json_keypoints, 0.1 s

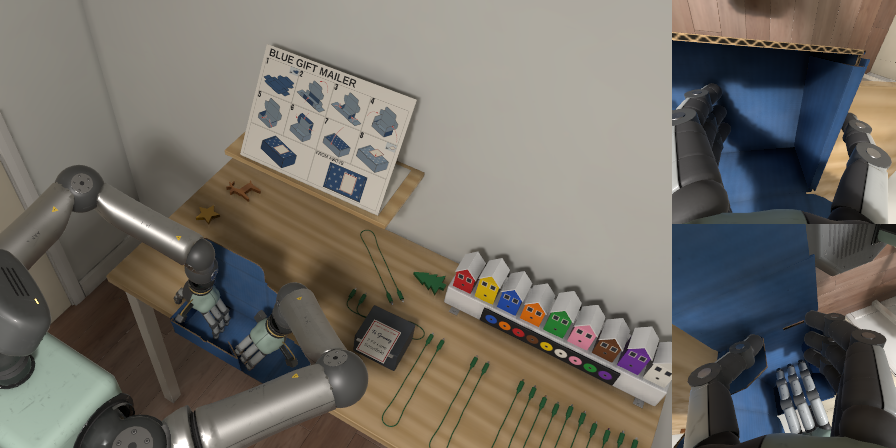R 495 -125 818, -12 38 -92, -96 19 21, 44, tips 0 -32 145, 23 30 147, 0 29 146, -23 29 146. L 508 67 811, 0 18 -98, -2 98 18, 122, tips 0 70 145, 23 -70 146, 0 -69 146, -23 -68 146. Base. Camera -123 -682 2243, 57 32 -75, 52 -85 3
{"right": {"points": [510.3, -170.7, 927.5, 526.2, -130.9, 810.9, 464.7, -118.5, 824.4], "thumb": [0.0, -32.5, 145.0], "index": [23.0, 30.0, 146.8], "middle": [0.0, 29.4, 146.4], "ring": [-23.0, 29.2, 146.5]}, "left": {"points": [508.5, 45.4, 929.5, 507.2, 136.6, 824.2, 509.7, -2.7, 798.7], "thumb": [0.0, 69.9, 145.2], "index": [23.0, -69.7, 146.2], "middle": [0.0, -69.4, 146.2], "ring": [-23.0, -67.9, 146.5]}, "base": [0.0, 0.0, 0.000]}

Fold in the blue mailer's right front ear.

{"right": {"points": [512.1, -207.3, 929.7, 535.6, -167.9, 814.0, 473.2, -150.2, 826.2], "thumb": [0.0, -32.6, 144.8], "index": [23.0, 31.1, 146.0], "middle": [0.0, 30.7, 146.6], "ring": [-23.0, 31.8, 146.5]}, "left": {"points": [508.2, 39.2, 914.5, 505.5, 139.2, 815.9, 508.7, -2.3, 780.3], "thumb": [0.0, 70.2, 145.1], "index": [23.0, -68.0, 147.0], "middle": [0.0, -73.7, 144.9], "ring": [-23.0, -71.4, 145.8]}, "base": [0.0, -0.1, 0.000]}
